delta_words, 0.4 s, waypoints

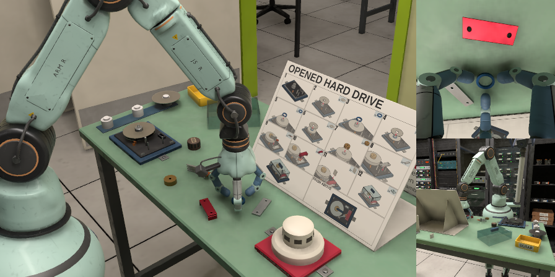R 23 741 948, 0 100 0, 4 0 100, 42, tips 0 -29 133, 25 14 133, -25 14 133. Base. Camera 748, -3 51 86, 100 6 0

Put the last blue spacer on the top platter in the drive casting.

R right 1 down 9 tipaway 0 close 1t500500499i500500501m500500500
